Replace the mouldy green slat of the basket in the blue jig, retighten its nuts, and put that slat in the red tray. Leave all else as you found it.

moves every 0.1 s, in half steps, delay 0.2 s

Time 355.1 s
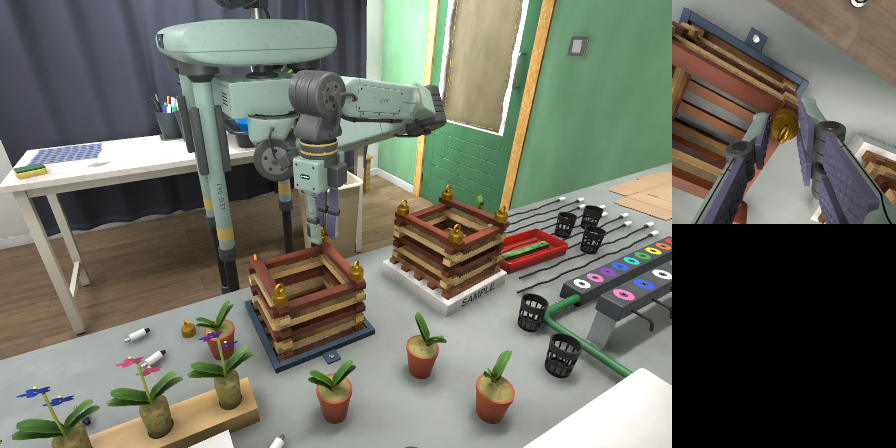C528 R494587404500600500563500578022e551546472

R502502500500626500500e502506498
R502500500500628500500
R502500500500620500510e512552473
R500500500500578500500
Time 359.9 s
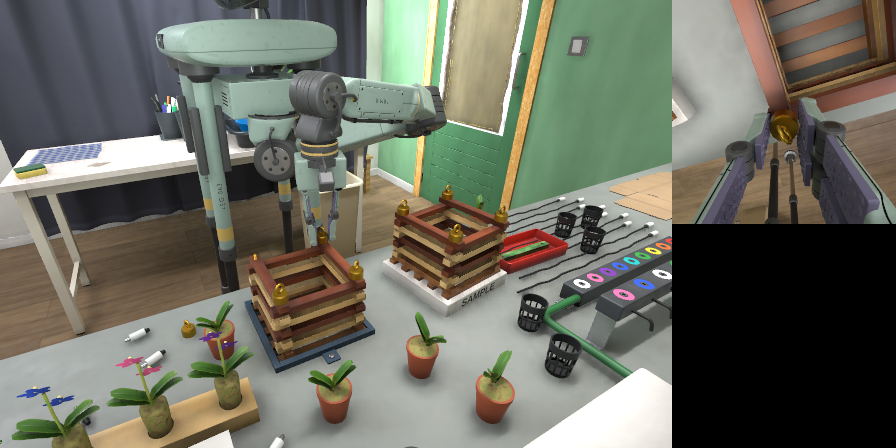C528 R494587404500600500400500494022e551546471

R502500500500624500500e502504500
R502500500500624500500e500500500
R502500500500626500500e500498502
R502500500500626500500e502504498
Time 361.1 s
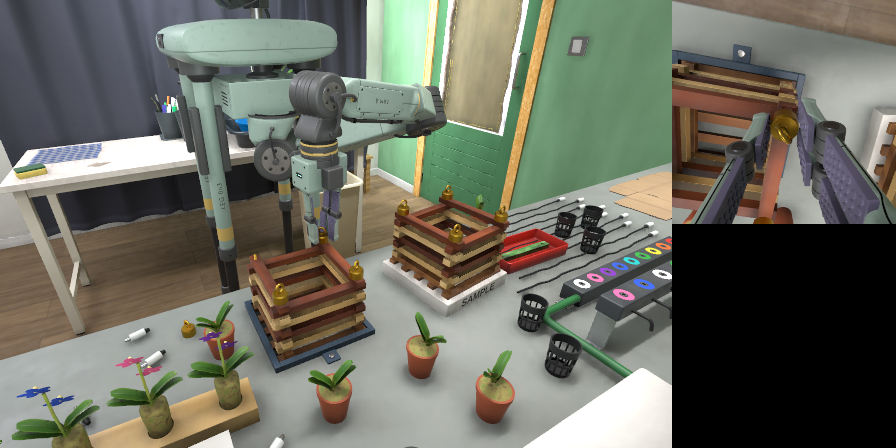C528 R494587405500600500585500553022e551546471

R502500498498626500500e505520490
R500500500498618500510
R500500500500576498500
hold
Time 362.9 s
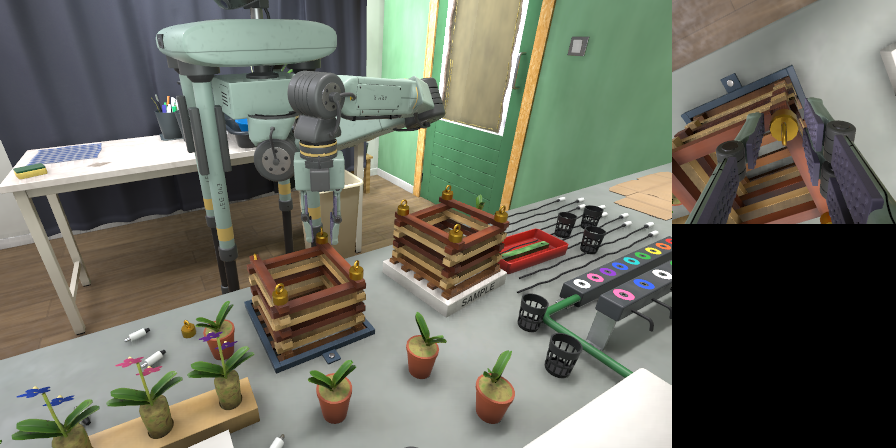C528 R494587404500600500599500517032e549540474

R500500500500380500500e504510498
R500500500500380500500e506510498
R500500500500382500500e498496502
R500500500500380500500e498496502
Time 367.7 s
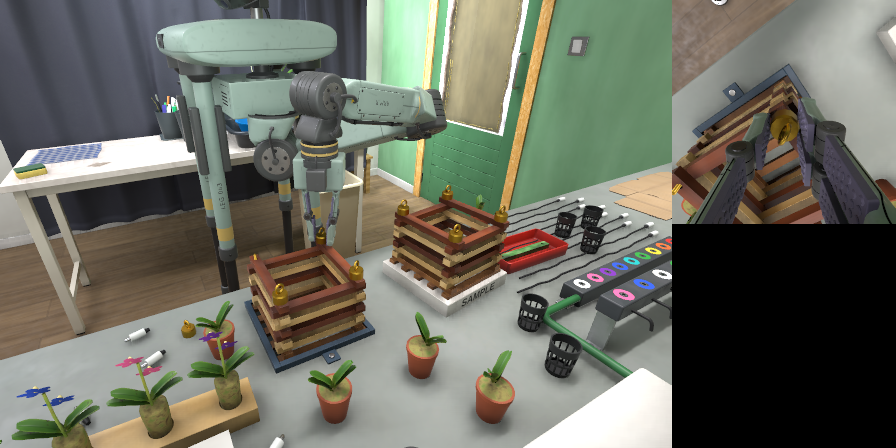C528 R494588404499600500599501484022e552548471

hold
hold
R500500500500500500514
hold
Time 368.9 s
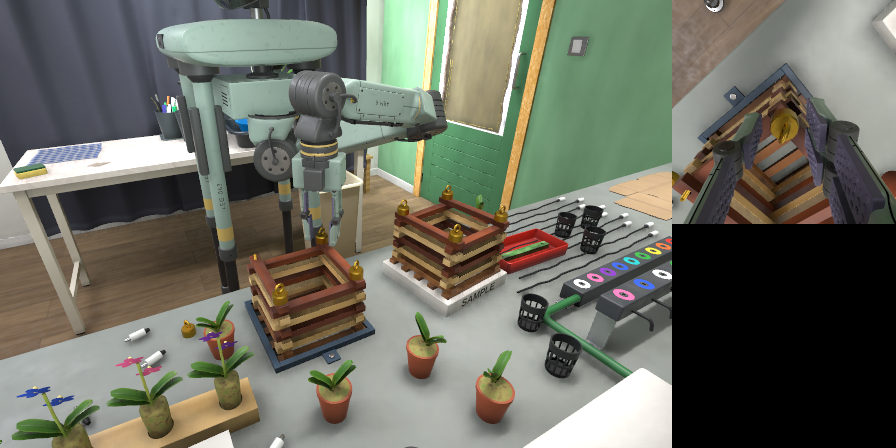C528 R494587404500600500598500480036e552548470

R498448498500436500500
R481446489500428500500e469422508
R458450479500426500500e466430476
R425458462500426500500e472460422
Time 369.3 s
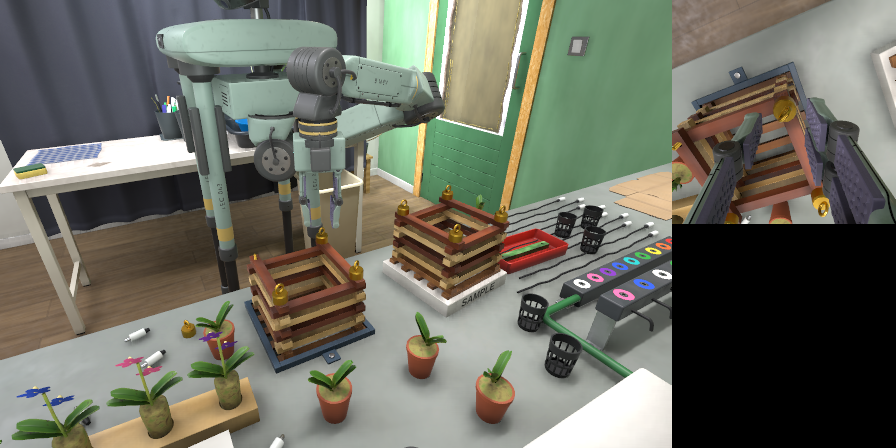C528 R493577404500600500599500517036e549539473

R402472449500428500500e471486382
R389484442500426500500e460490369
R383490441500424500500e452500363
R383498441500424500500e442506366
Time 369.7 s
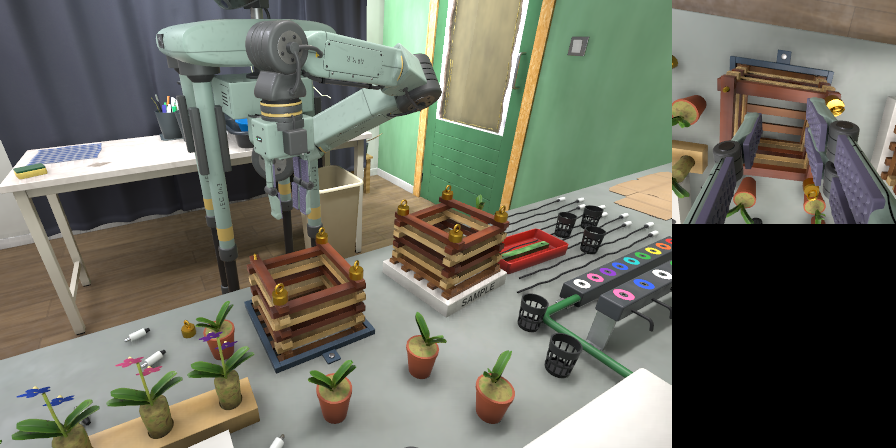C528 R478570396500600500577500563036e543530459

R385510443498426502500e434510377
R391530444498426502500e433520389
R396552448498426502500e434522403
R412582454500424500500e445538416
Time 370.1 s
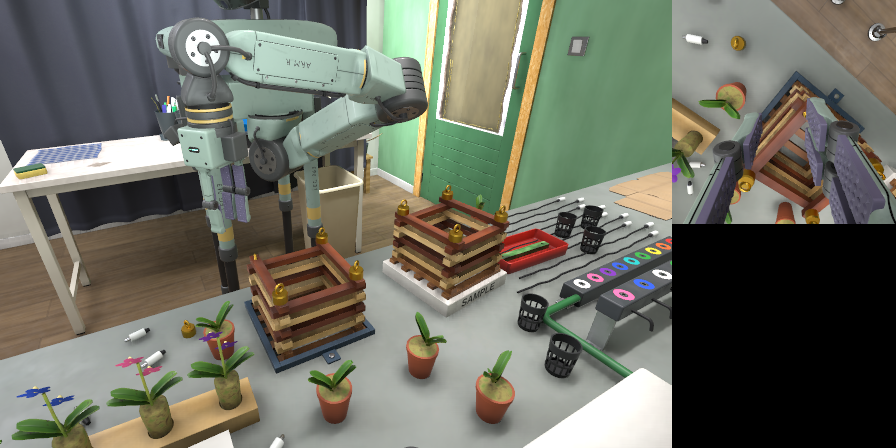C528 R454570384500600500535499594036e530529433

R433600465498428500500e461538439
R458614477498438500500
R479616488498454502500
R494598496498476502500
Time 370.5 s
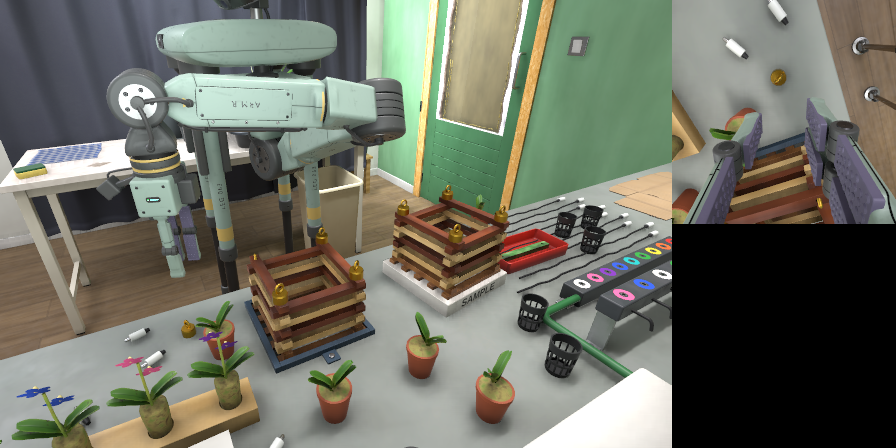C528 R437586376501600501485500599036e519535415

R500574500
R500540502
hold
R502502500
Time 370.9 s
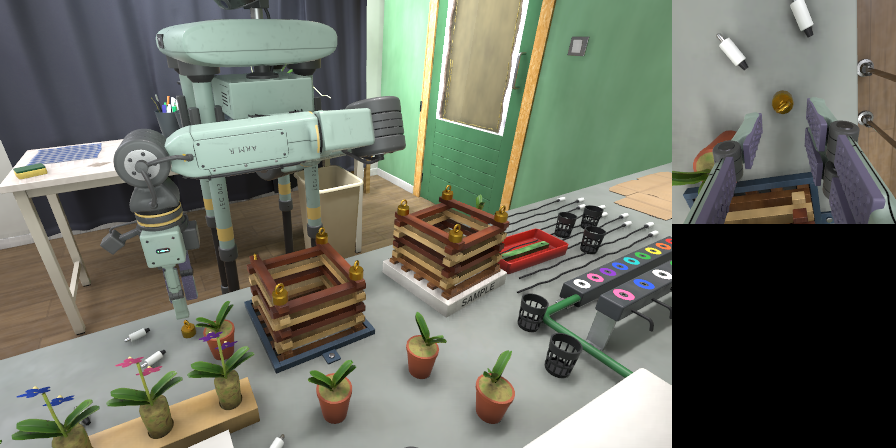C528 R436604375500600500470500595036e518541411

hold
hold
hold
R498512498
R498524496
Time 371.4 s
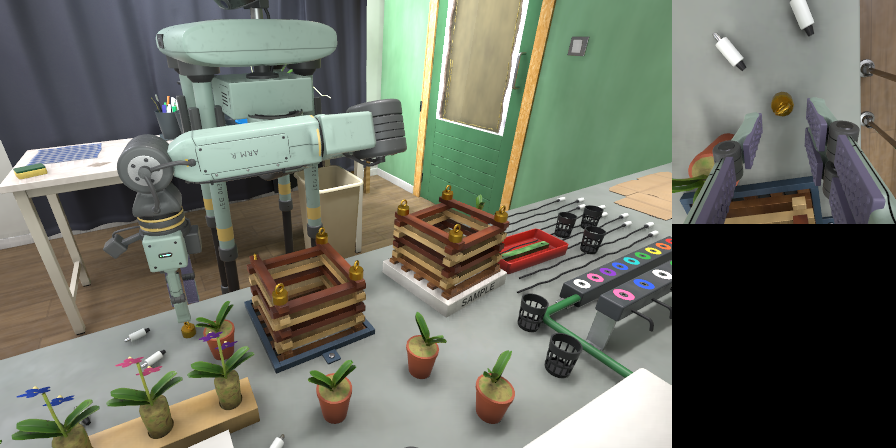C528 R436605375500600500470500595036e519542411

R498542496
R500550498
R500544500
R502528500500498500500
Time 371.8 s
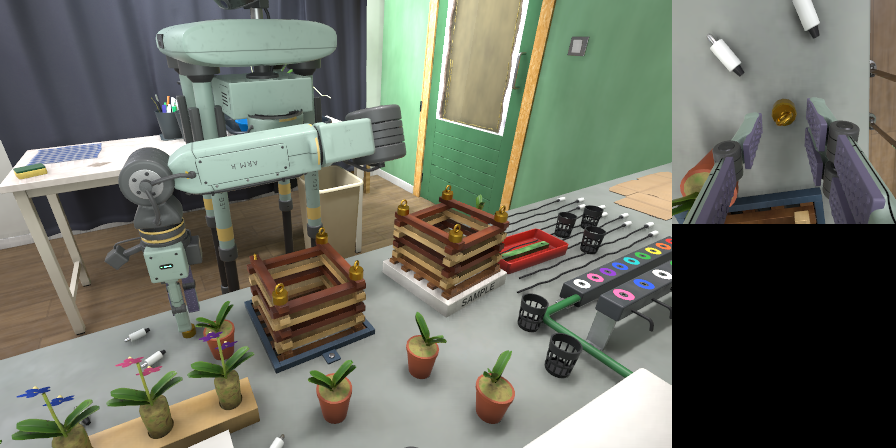C528 R435611374500600500470500595036e518544410

R500512500
R500504500
hold
R500500500500500500480
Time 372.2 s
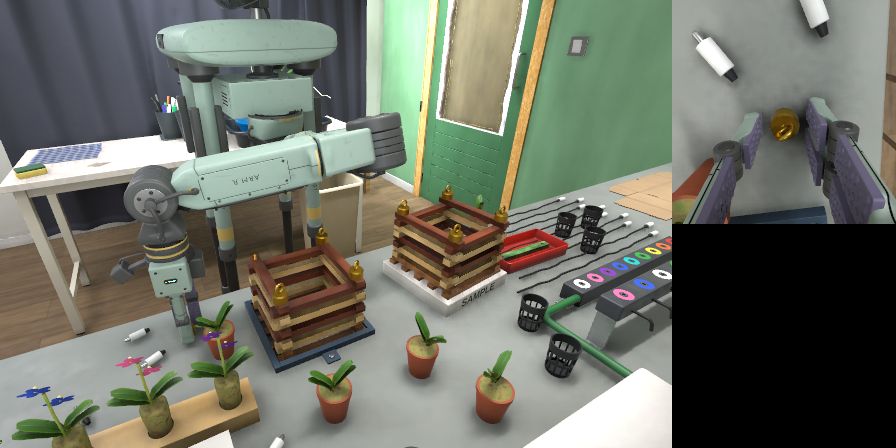C528 R435616374500600500469500595036e518547409

hold
hold
hold
hold
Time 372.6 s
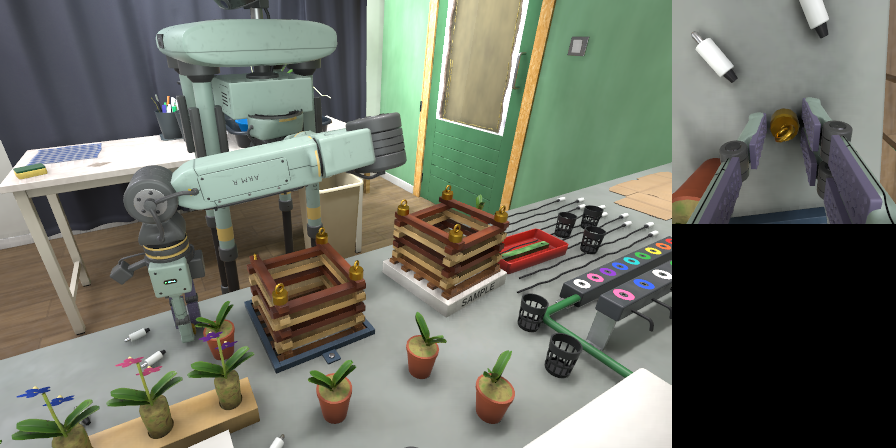C528 R435616374500600500469500595025e518547409

hold
hold
hold
R500476500500476500500
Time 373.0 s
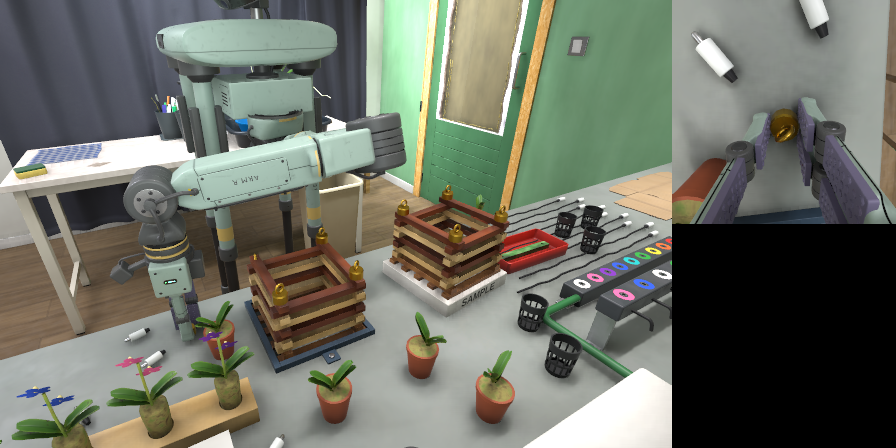C528 R435616374500600500469500595022e518547409

R500448500500448500500
R500418500500414500500e499468512
R502400500500390500500e500488506
R512390505502378500500e505478514
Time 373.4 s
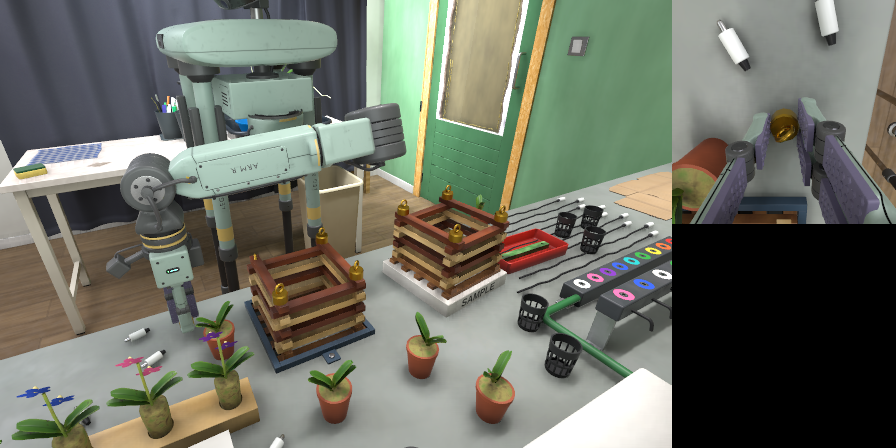C528 R435610374500600500448500585022e518544410

R525390512502378500500e510468523
R544394525500374500500e524454546
R563412533502376500500e538466557
R581426542502374500500e550466576
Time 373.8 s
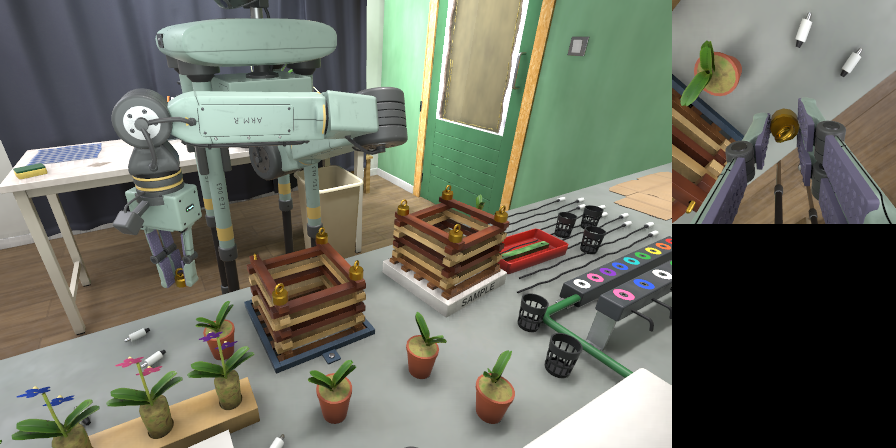C528 R438590375499600500404500527022e519538414

R590438545502372500500e556480582
R588458546502374498500e553478588
R577476540504380500500e544494573
R556502530502400500500e533496560
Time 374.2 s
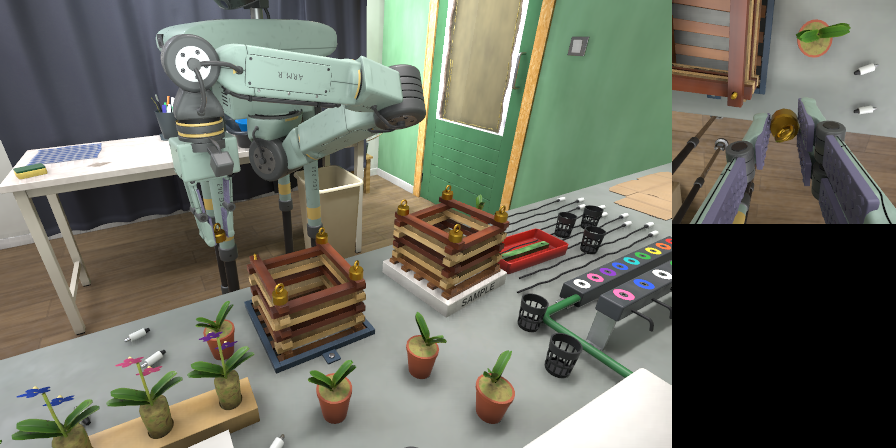C528 R455573384499600499425499434022e529532429

R535522517502426500500e519496543
R517524509502458498500
R504514504
hold
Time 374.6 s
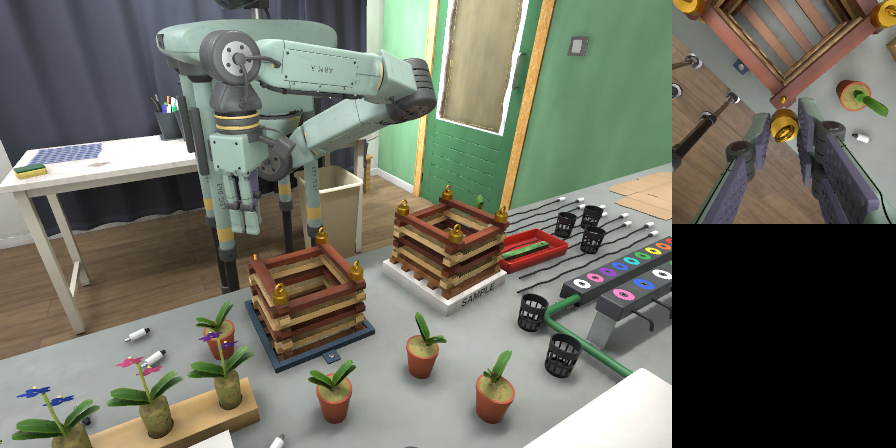C528 R465574390500600500479500402022e536530442

hold
hold
R500522498
R498544498
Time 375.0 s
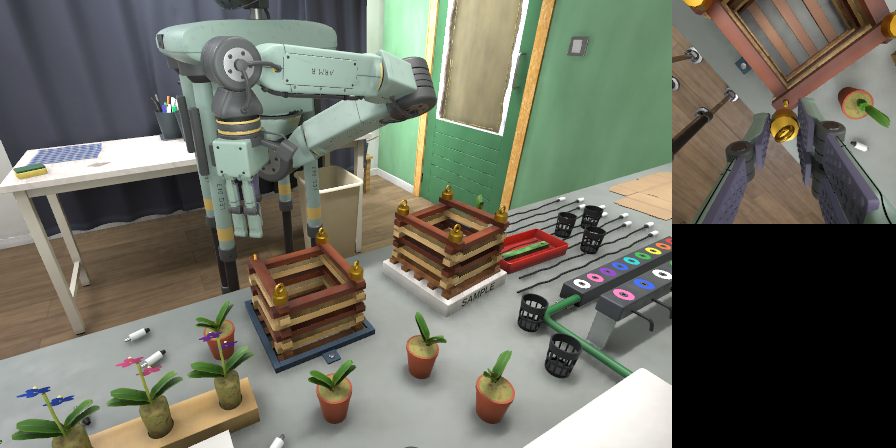C528 R465575390500600500482500402022e537530443

R498552498
R500542500
R500528500
R500520500
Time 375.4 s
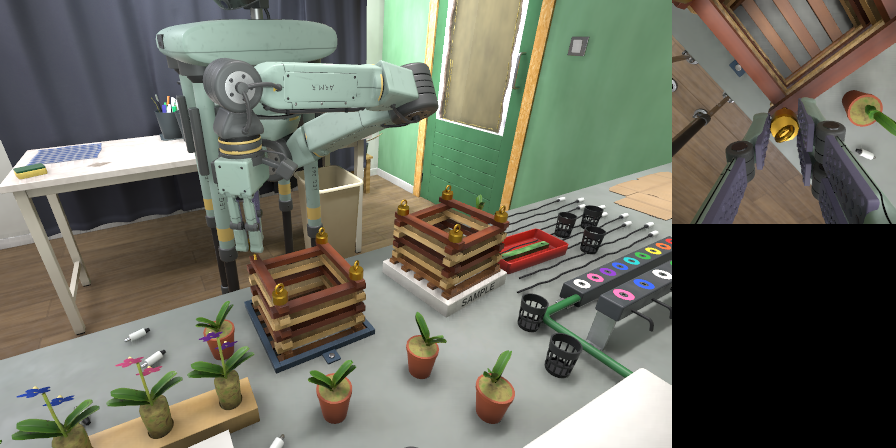C528 R465583389500600500481500402022e538532442

R500512500
R500508500
R500504500
hold
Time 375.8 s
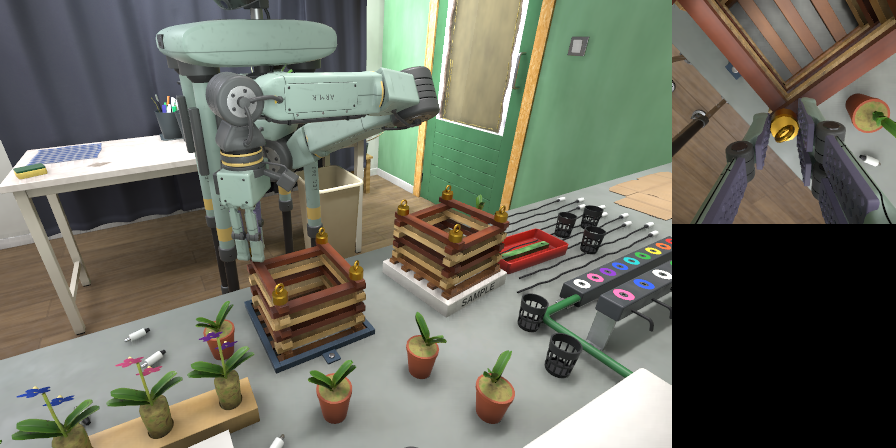C528 R465586390500600500482500402022e538534442

hold
R500502500500548500500e509532483
R500502500500598500500
R500502498500624500500
R500502498500626500500e506546477
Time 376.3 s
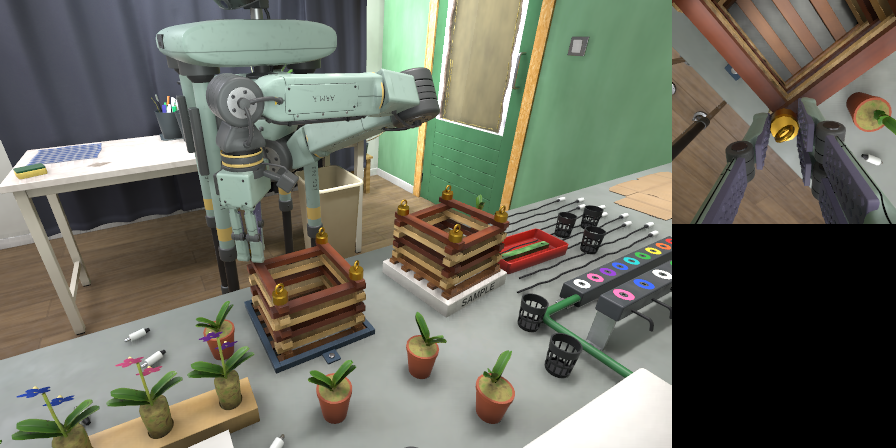C528 R465587390500600500480500402022e539536441

R500502498500624502500e503526490
R500502500500624502500e502506500
R500502500500626500500e502502500
R500502500498626500500e502508498
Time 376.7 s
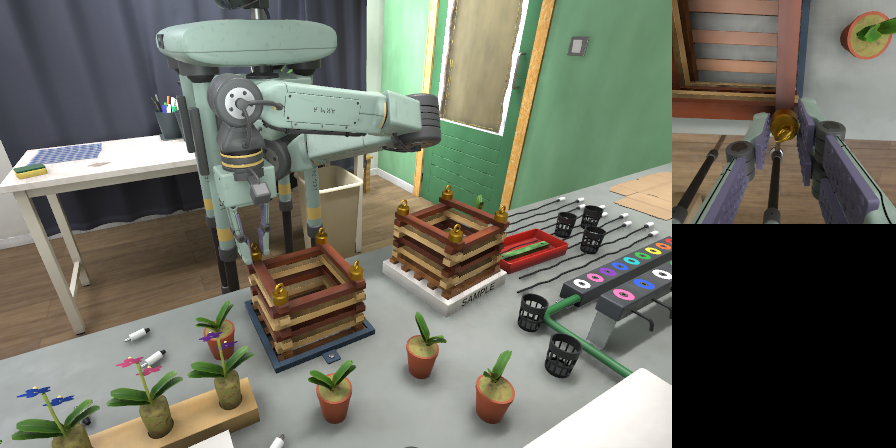C528 R465587389500600500408500461022e540545436

R500502500500628500500e500500500
R500502500500626500500e500500500
R500502500500624500500e500504498
R500502500500626500500e500496502
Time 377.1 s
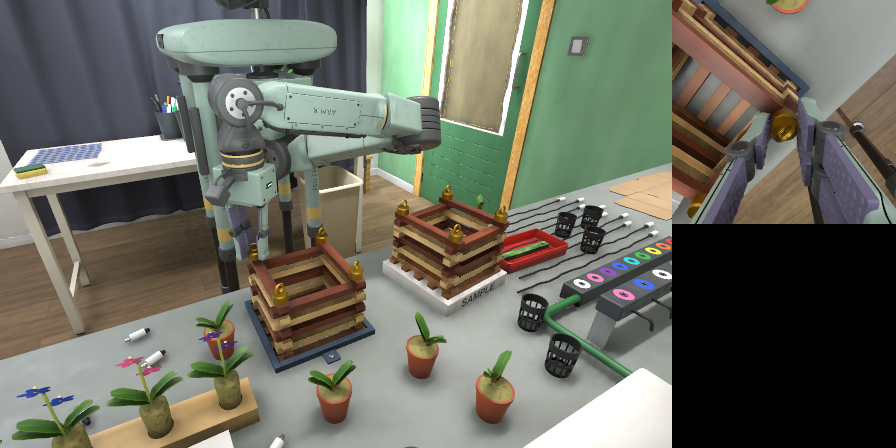C528 R465587389500600500412500547022e540545436

R500502500500626500500e500502498
R500502500500624500500e500504498
R500502500500626500500e500498502
R500502500500624500500e500504498
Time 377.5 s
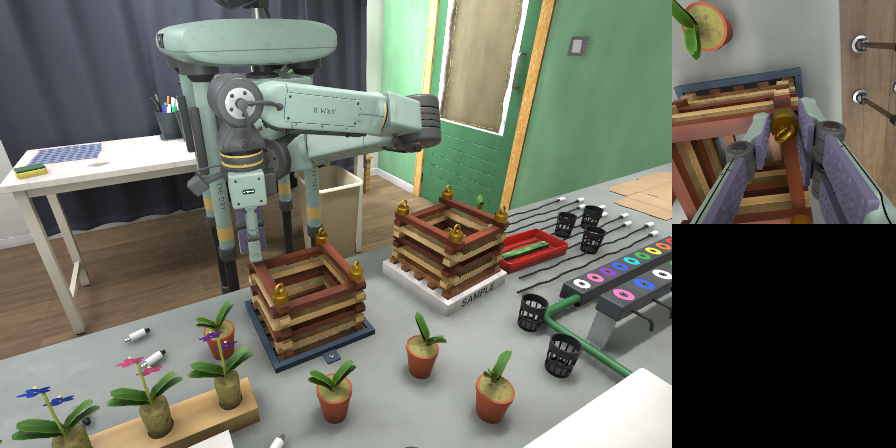C528 R465587389500600500479500598022e540545435

R500502500500626500500e500500500
R500502500500628500500e500496502
R500502500500624500500e500500500
R500502500500624500500e500500500
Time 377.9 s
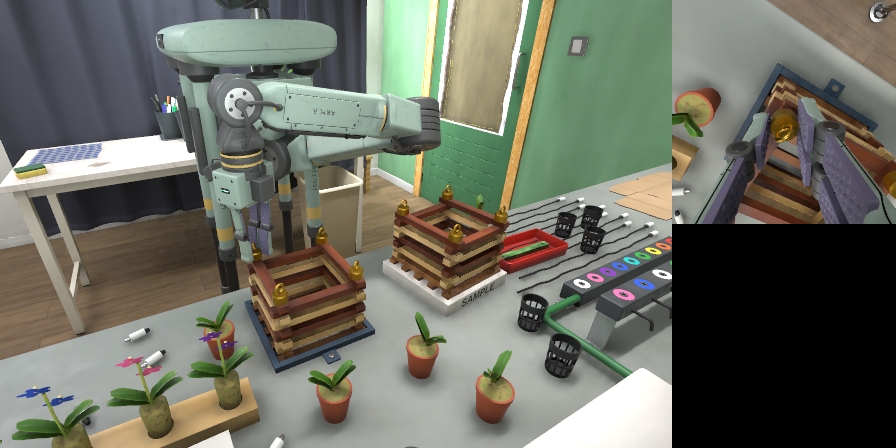C528 R465587389500600500553500585022e540546435

R500502500500628500500e500500500
R500502500500628500500e502504500
R500502500500626500500
R500502500500616500510e503532486
